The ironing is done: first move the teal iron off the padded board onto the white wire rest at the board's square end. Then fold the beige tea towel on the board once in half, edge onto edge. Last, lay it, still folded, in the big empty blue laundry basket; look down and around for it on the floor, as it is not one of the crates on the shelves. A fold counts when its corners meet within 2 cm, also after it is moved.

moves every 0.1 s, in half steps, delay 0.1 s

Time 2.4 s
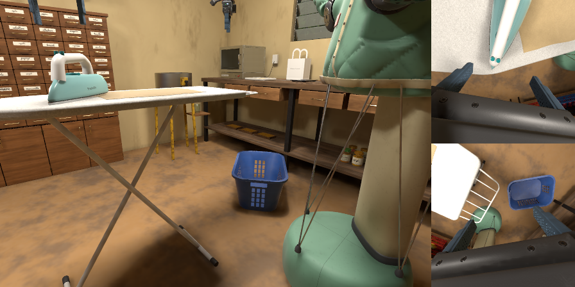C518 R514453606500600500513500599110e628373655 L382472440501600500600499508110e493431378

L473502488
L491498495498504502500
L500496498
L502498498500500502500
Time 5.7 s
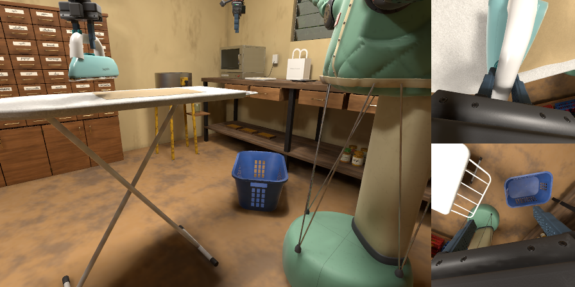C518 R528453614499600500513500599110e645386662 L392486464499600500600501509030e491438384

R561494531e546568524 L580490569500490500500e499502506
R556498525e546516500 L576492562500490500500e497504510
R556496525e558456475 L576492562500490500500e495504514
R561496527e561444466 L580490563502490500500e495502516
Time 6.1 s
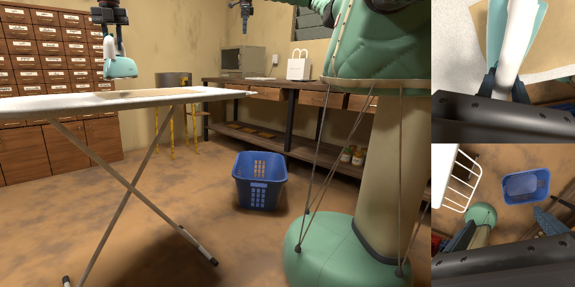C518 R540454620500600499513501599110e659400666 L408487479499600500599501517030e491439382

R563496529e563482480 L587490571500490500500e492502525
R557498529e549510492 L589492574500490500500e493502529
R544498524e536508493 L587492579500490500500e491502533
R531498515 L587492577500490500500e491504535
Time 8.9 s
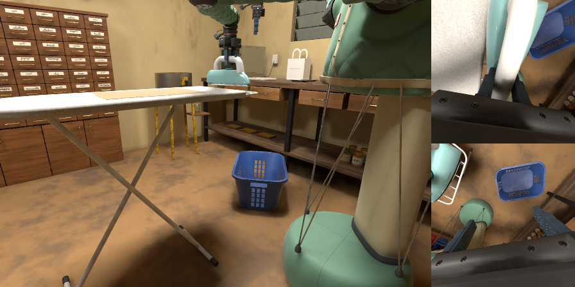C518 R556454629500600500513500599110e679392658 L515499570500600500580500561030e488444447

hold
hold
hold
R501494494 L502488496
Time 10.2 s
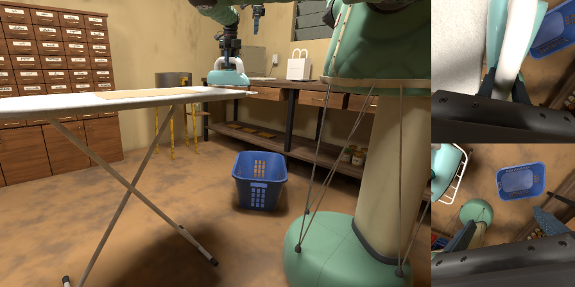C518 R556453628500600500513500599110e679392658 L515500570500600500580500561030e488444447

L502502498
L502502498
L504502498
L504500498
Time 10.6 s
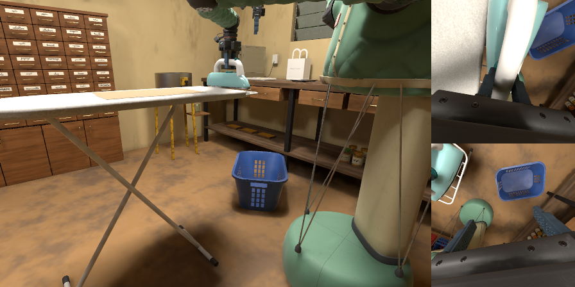C518 R556453628500600500513500599110e679392658 L515502570500600500580500561030e488445447

L504502498
L502502498
L502502498e501504508
Re490506505 L502500498e501502506
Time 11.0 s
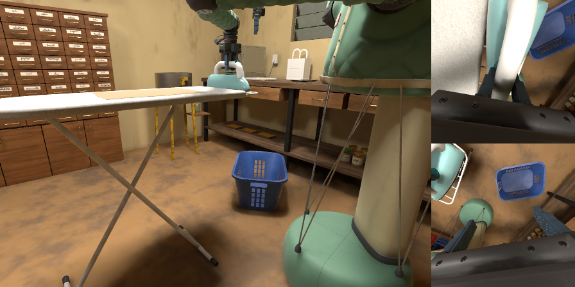C518 R556453628500600500513500599110e679392658 L516505570500600500580500561030e488447447

L502500498e503508508
Re491492507 L502498498e503502506
L504508496e500506504
R502496498e490504505 L502490498500500500500e501504506
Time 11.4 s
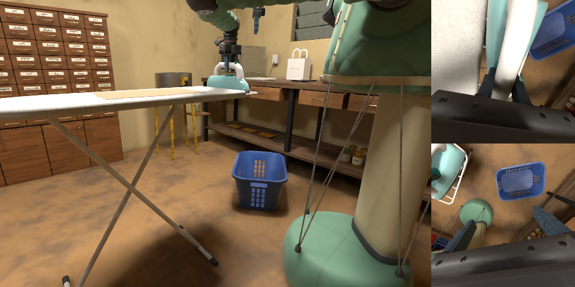C518 R557453628500600500513500599110e679390658 L515506570500600500580500561030e489447447

Re491484507 Le501506506
hold
L504494496
hold
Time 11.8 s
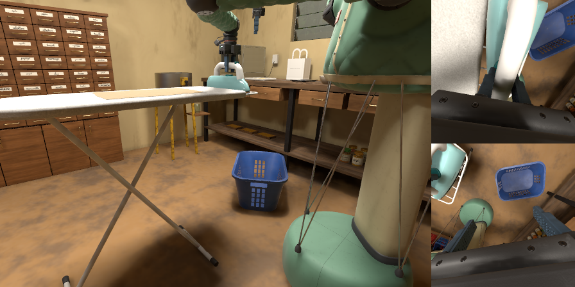C518 R556453628500600500513500599110e679390658 L515506570499600500580500561030e489448447

hold
hold
Re489528515 L502490496
Re486552525
Re485566529 L502490498
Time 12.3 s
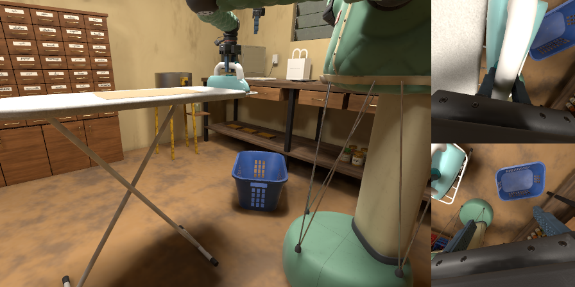C518 R556453628500600500513500599110e679391659 L515506570499600500580500560030e489448447

Re480564528
Re480566528
Re480564526
Re480558522
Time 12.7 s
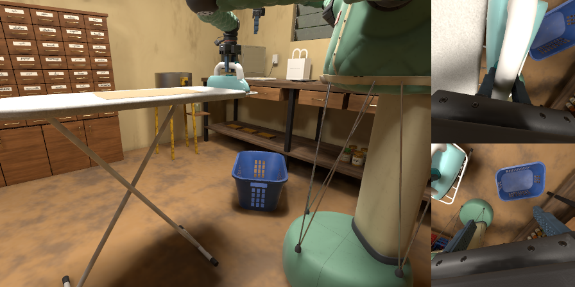C518 R556453629500600500513500599110e678404664 L515506570500600500580500561030e489448447

Re480554520
Re480552518
Re479548516
Re481544514
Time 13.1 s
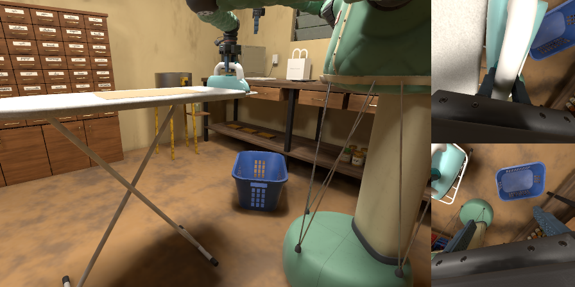C518 R556453628500600500513500599110e675414667 L515506570500600500580500561030e489448447

Re479540512
Re481540512
Re479536510
Re485534509
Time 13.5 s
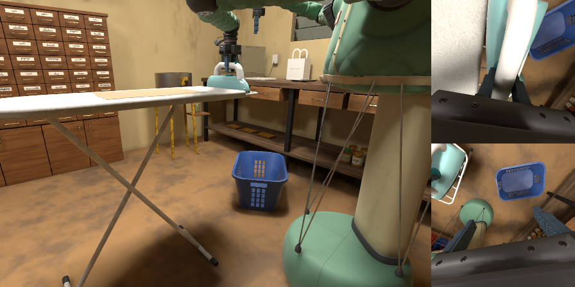C518 R556453628500600500513500599110e673422669 L515506570500600500580500561030e489448447

Re483530508
Re485528507
Re482524506
Re482524506
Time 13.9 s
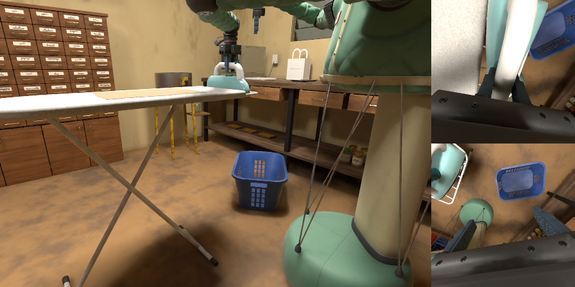C518 R557453628500600500513500599110e671428671 L515506570500600500580500560030e489448447

hold
Re486520505
hold
Re486522505
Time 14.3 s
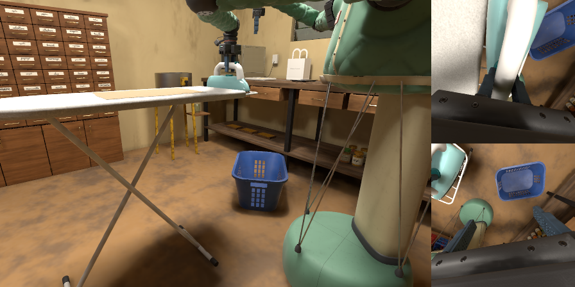C518 R557453628500600500513500599110e670431671 L515506570500600500580500561030e489448447

hold
Re488520505
hold
Re484520505
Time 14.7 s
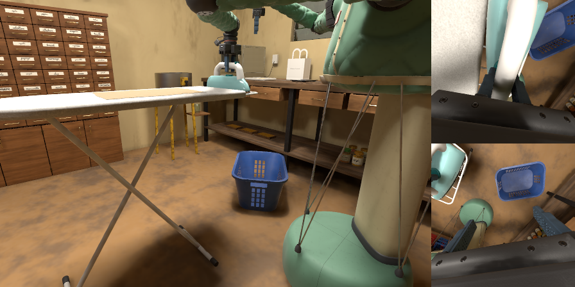C518 R557453629500600500513500599110e669435672 L515506570500600500580500561030e489448447

hold
Re486512503
Re488516505
hold
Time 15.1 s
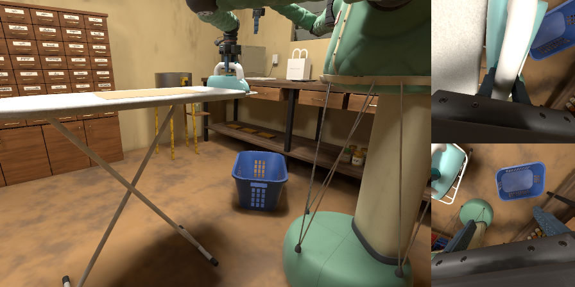C518 R556453628500600500513500599110e667438672 L515506570500600500580500561030e489448447

hold
hold
L502498498500502500540
L502498498500500500540
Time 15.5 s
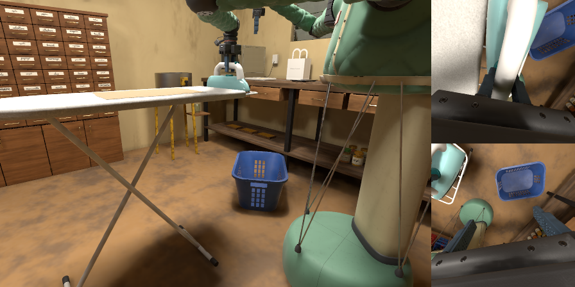C518 R556453628500600500513500599110e666440672 L515506570500600500580500560030e489448447

L502498498500500500540
L502498498500500500536
hold
hold
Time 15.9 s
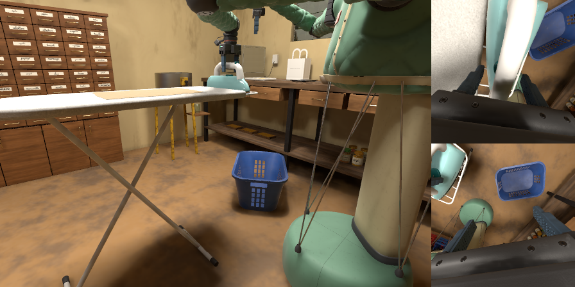C518 R557453629500600500513500599110e666440672 L515506570500600500580500560071e489448447

L502484496
L502454496e501476508
Re498498500 L500422496e501456506
L495400492e500446502
L478410478
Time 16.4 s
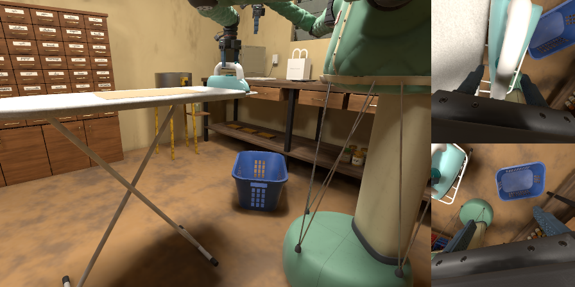C518 R556453628500600500513500599110e666439672 L515498570499600500580500560071e488443447

L448434452
L424470433500496500500
L415496423500486500500
L417512427500470500508
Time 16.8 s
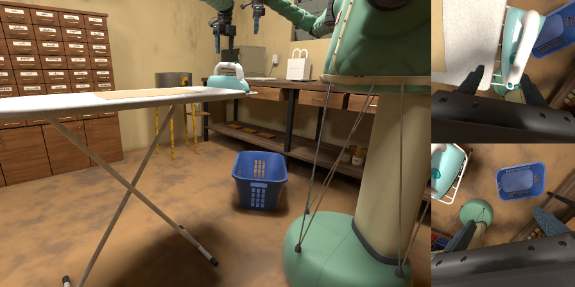C518 R557453629500600500513500599110e666439672 L506485562499600500579501561071e487436437

L422524433500452500500e496512436
Re496498500 L430534440500440500512
L437540443500432500500
L441540449500432500506
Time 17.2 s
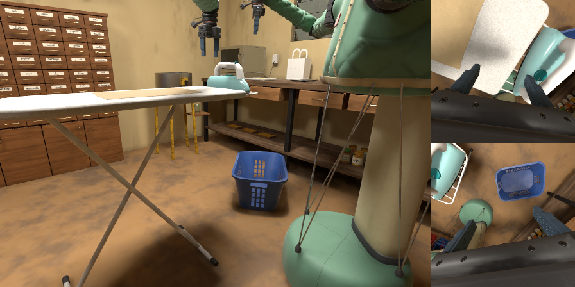C518 R557453628500600500513500599110e666441672 L489490548500600500557500582086e486439422

L443548447500430500500
L443542451500430500506
R502496498 L443540451500432500500
L445542451500432500507
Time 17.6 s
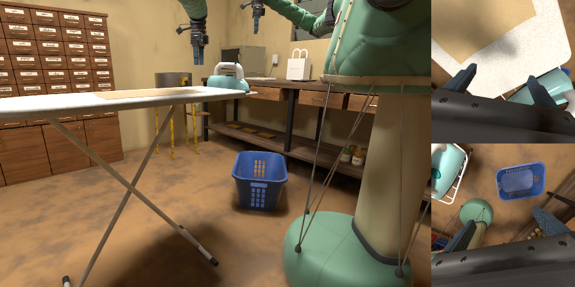C518 R556453628500600500513500599110e667439672 L476499538500600500510500600097e486444412

L445542449500430500500
L448544452500434502506e504522474
L454546458500442502500
L465548469500456500500
